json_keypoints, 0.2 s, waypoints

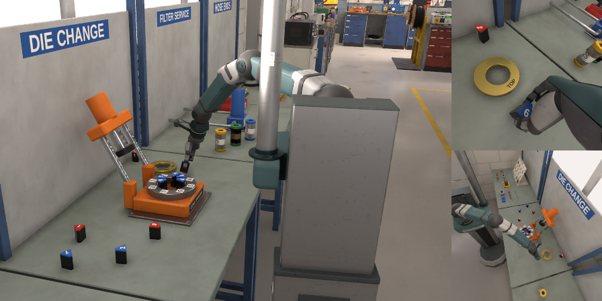R 520 493 45, -41 22 -89, 91 7 -41, 15, tips 15 26 124, 16 67 125, 7 45 63. Base. Camera -1157 171 754, 93 9 -35, 11 -99 3
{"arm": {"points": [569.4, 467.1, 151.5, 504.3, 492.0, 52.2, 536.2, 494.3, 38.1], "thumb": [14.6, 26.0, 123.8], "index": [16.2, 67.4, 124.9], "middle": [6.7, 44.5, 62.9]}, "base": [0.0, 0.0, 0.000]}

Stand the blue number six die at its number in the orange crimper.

{"arm": {"points": [559.1, 488.9, 159.2, 510.6, 489.9, 49.0, 528.2, 497.5, 43.1], "thumb": [16.6, 44.9, 118.5], "index": [18.2, 46.3, 117.8], "middle": [6.7, 44.6, 63.0]}, "base": [0.1, 0.0, 0.000]}
